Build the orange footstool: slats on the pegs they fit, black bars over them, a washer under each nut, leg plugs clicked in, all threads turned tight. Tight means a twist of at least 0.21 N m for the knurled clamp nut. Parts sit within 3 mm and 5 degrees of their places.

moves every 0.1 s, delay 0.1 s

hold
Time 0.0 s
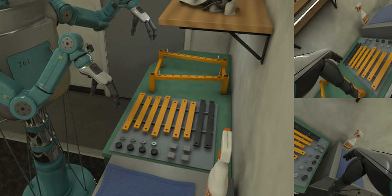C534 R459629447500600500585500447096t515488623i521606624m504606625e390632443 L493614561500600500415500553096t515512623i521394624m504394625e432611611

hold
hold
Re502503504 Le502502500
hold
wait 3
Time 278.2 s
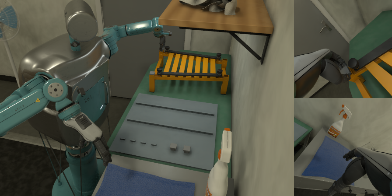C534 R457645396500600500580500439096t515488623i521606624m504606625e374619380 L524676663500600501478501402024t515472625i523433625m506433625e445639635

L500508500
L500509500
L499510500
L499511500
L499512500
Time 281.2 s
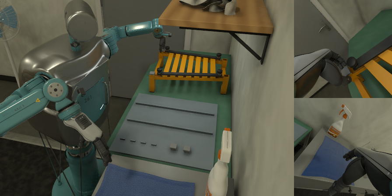C534 R457645396500600500580500439096t515488623i521606624m504606625e374619380 L523677663500600500477500403036t515479625i524428625m506428626e445640635

L500490500
L501481499
L502472497
L505472489500502500500
L511479477500505500500
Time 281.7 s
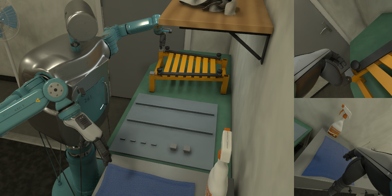C534 R457645396500600500580500439096t515488623i521606624m504606625e374619380 L524668662500600500477500403038t515480625i524427626m506427626e447638635

L517488465500508500500e516497501
L521495458500510500500e519499498
L523498454500511500500
L524499451500511500500
L524500450499511501500
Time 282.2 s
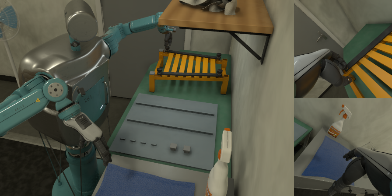C534 R457645396500600500580500439096t515488623i521606624m504606625e374619380 L534663641500600501461501408038t515480625i524427626m506427626e457635635

L525500450499511501500
L525499451500512500500
L524499451500512500500
L523499450499511500500
L522499449499511500500
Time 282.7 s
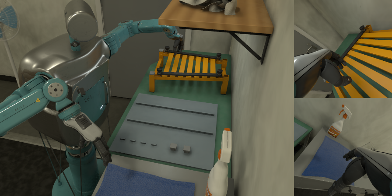C534 R457645396500600500580500439096t515488623i521606624m504606625e374619380 L548663614500600501443500418038t515480625i524427626m506427626e474629631

L520499449499512500500
L518499448500512499500
L515499447500511499500
L512499447500511500500
L509499446499512500500e529488479
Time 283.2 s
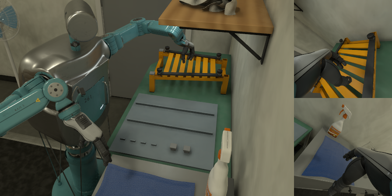C534 R457645396500600500580500439096t515488623i521606624m504606625e374619380 L557662589500600501428501431038t515480625i524427626m506427626e489625624

L506499445499512500500
L504501446500512500500
L501506446501512500500
L499510446502512499500e525494471
L496511446502511499500e524493468
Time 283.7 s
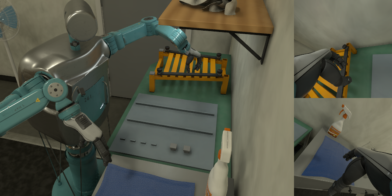C534 R457645396500600500580500439096t515488623i521606624m504606625e374619380 L560664556500600502413501450038t515480625i524427626m506427626e507619607

L494512446501511500500e522494467
L492513447500512501500
L490513448500512501500
L490513448500512500500
L490513448500512500500
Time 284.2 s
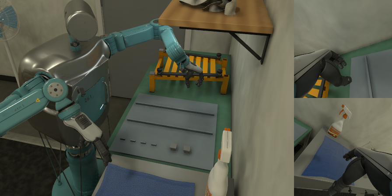C534 R457645396500600500580500439096t515488623i521606624m504606625e374619380 L556670528501600504405502470038t515480625i524427626m506427626e518618588

L489513448499512500500e512500463
L489513447499512500500
L489513448500512500500
L489514448500512501500
L490513448499512501500
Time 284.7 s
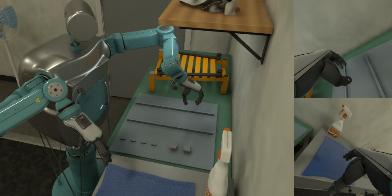C534 R457645396500600500580500439096t515488623i521606624m504606625e374619380 L550678499501600504400501492038t515480625i524427626m506427626e523621566

L490512448499512500500e501506460
L489513448500513500500e498505458
L489513448500512500500e495507459
L490513449499512500500e493509460
L491515455499511500500e492510464
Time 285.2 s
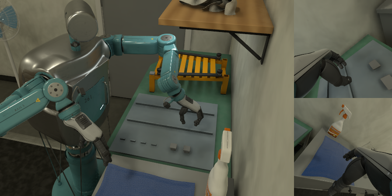C534 R457644396500600500580500439096t515488623i521606624m504606625e374619380 L545684474501600504401500512038t515480625i524427626m506427626e522624548

L493518462500509500500
L495520473499506500500
L497522486499503500500
L499518495
hold
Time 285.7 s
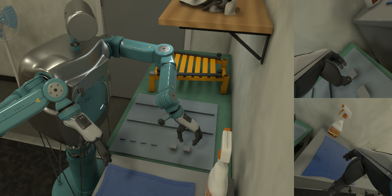C534 R457645396500600500580500439096t515488623i521606624m504606625e374619380 L542695456501600504403500526038t515480625i524427626m506427626e518631533

hold
hold
L501500500500501500500
L501501500
L500504501
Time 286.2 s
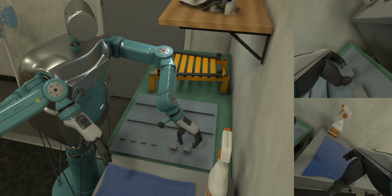C534 R457645396500600500580500439096t515488623i521606624m504606625e374619380 L542696456501600504404500527038t515480625i524427626m506427626e518632533

L500507500
L500506500
L500504500
hold
hold
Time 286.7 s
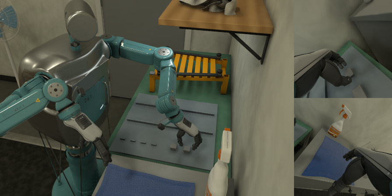C534 R457645396500600500580500439096t515488623i521606624m504606625e374619380 L542698456501600504404500527038t515480625i524427626m506427626e518633533

hold
L499507500
L499512500
L500511500
L501506500500499499500
L500503500
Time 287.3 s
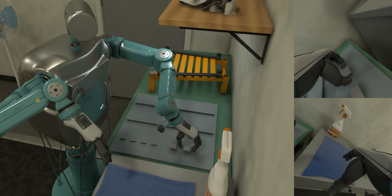C534 R457645396500600500580500439096t515488623i521606624m504606625e374619380 L542702456501600504404500527038t515480625i524427626m506427626e517635533

L500501500500500500500
hold
Lt500496500i500503500m500503500
L500500500t500494500i500505500m500506500
Li500505500
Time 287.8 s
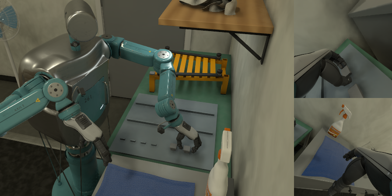C534 R457645396500600500580500439096t515488623i521606624m504606625e374619380 L542703456501600504404500527035t515478625i524428626m506428626e517636532

Lt500495500i500506500m500506500
Lt500498500i500506500m500503500
Li500501500
Lt501487496i499505498m500506497
L500501500t502476492i498509496m500510495
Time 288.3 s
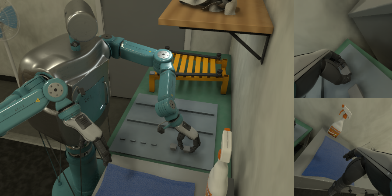C534 R457645396500600500580500439096t515488623i521606624m504606625e374619380 L542703456501600504404500526027t515475625i524433626m506433626e517636532

Lt503469488i498514495m499514493
Lt503471489m499514494
hold
Lt502472490i498515496
hold
L500498500
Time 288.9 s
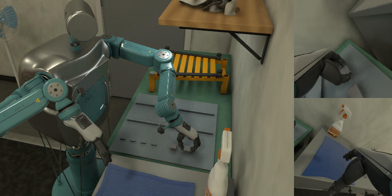C534 R457645396500600500580500439096t515488623i521606624m504606625e374619380 L542703456501600504404500526024t516472624i523433625m506434625e517636532

L500492500
L500484500e502488501
L500479500e502485502
L500478500e502486502
L500482500
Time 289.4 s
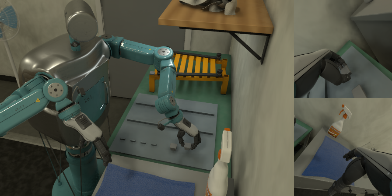C534 R457645396500600500580500439096t515488623i521606624m504606625e374619380 L542696456501600503404500526024t515472624i523433625m506434625e518630533

L500489500
L500495500
L500498500
hold
hold
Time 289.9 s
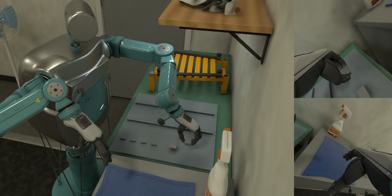C534 R457645396500600500580500439096t515488623i521606624m504606625e374620380 L542692456501600504404500526024t515472624i523433625m506434625e518629533

B500501499
B497506494
B493515484
B489526473
B485536462
B481544453
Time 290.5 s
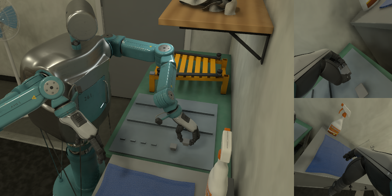C534 R449645402500600500576500435096t515488623i521606624m504606625e364620394 L538692456501600504405500532024t515472624i523433625m506434625e520629536

B479551446
B477555442
B476558439
B477559438
B478557439
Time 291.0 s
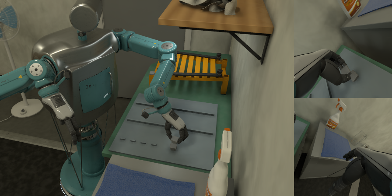C534 R427645427500600500559500420096t515488623i521606624m504606625e341620439 L525692460502600503415500552024t515472624i523433625m506434625e525629542

B478554443
B480548449
B483541456
B486532465
B490523475
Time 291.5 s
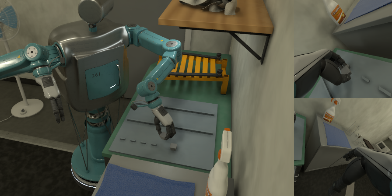C534 R412644453500600500542500409096t515488623i521606624m504606625e331620479 L515692466503600503427500568024t515472624i523433625m506434625e531629546

B495512487
hold
hold
hold
hold
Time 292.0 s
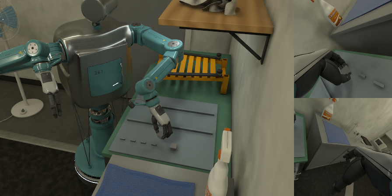C534 R409645457500600500539500408096t515488623i521606624m504606625e330620484 L513692467503600503430500571024t515472624i523433625m506434625e531629546

hold
hold
L500491500
L501481501
L504472505500501500500
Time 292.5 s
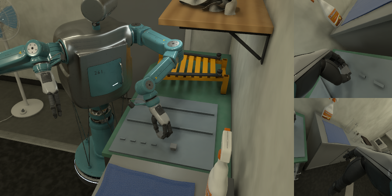C534 R409645457500600500539500408096t515488623i521606624m504606625e330620484 L513689467503600502430500571024t515472624i523433625m506434625e532627546

L510470510500503500500
L518476519500505500500
L526485528501507500500e529487532
L532489534501509501500
L535490538501510501500
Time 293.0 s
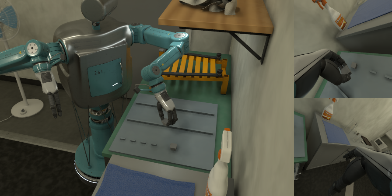C534 R409645457500600500539500408096t515488623i521606624m504606625e330620484 L520678475503600502435500576024t515472624i523433625m506434625e541621556

L536492540501511500500
L536491539500511500500e525496554
L536491539501510501500e520497554
L536492539501510501500e515499554
L537492539501510500500t501472489m500513495e511501555
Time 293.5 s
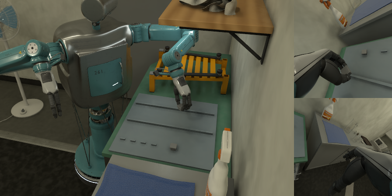C534 R409645457500600500539500408096t515488623i521606624m504606625e330620484 L541672498503600502452499588024t515472624i523433625m506434625e557619590

L537491539500510500500e506501553
L537491539499511500500
L536491540499511500500
L536492540499510500500
L537492539499510500500
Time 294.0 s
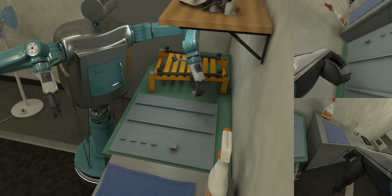C534 R409645457500600500539500408096t515488623i521606624m504606625e330620484 L561667520503600500471501596024t513472624i523434625m507433625e558622618

L537492539500511499500
L536491539501511499500
L536491539501511500500t504472490m498515494
L537492539501511500500
L537492540501510500500
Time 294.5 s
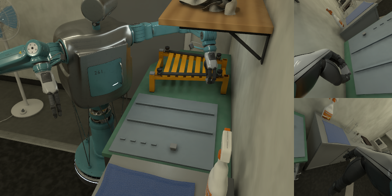C534 R409645457500600500539500408096t515488623i521606624m504606625e330620484 L581663541503600499490501599024t513472624i523434625m506433625e554624633

L537492540501510499500
L537495539501511499500
L536499539501511500500
L535502537501510500500
L532503534501509499500
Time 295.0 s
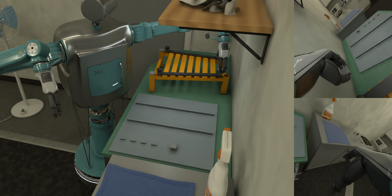C534 R409645457500600500539500408096t515488623i521606624m504606625e330620484 L600660562503600499509501600024t514472624i523433625m505433625e553624633

L527509529501508499500e505497488
L522514523501507499500e505497486
L514517514
L506520506
L502516502t505472490m500514495
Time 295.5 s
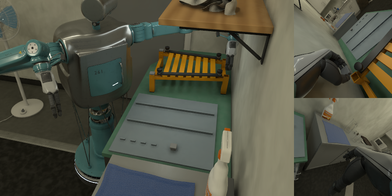C534 R409645457500600500539500408096t515488623i521606624m504606625e330619484 L612667574503600499520500598024t514472624i523433625m505433625e555624628

L500511501500500500500
L500506500
L500503500
L500502499
hold
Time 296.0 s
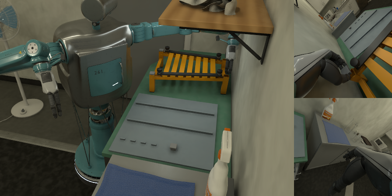C534 R409645457500600500539500408096t515488623i521606624m504606625e330619484 L612671575503600499521500598024t515472624i523433625m506434625e555625628

hold
hold
L500504500500501500500
L500508501
L500509501500501500500
L500508501
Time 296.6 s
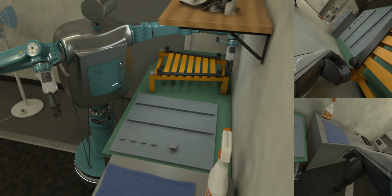C534 R409645457500600500539500408096t515488623i521606624m504606625e330619484 L612673575503600499521500598024t515472624i523433625m506434625e555626628

L500507500
L499507500
L500507500
L501508500
L501509500
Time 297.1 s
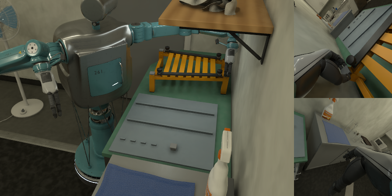C534 R409645457500600500539500408096t515488623i521606624m504606625e330619484 L612677575504600499522501598024t516472624i523433625m506434625e555627628

L500510500
L500512500
L501513500
hold
hold
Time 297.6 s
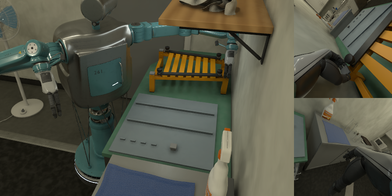C534 R409645457500600500539500408096t515488623i521606624m504606625e330619484 L612678575504600498522501598024t516473624i523434625m506434625e555627628

hold
L500505500
L500502500
L501500500
L500498500
L500497500
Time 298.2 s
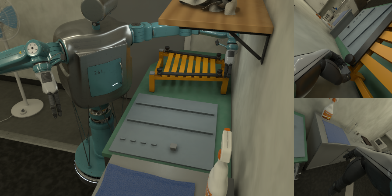C534 R409645457500600500539500408096t515488623i521606624m504606625e330619484 L612678575503600499522500598024t516472624i523433625m506434625e555627628

hold
Lm500514494
hold
Lt501478493i499511497m500511496
Lt500492498i500504499m499504499
Lt500501500i500499500m499500500
Lt500501500i500499500m499499500
Lt500501500i500498500m500498500
Lt500502500i500498500m500498500
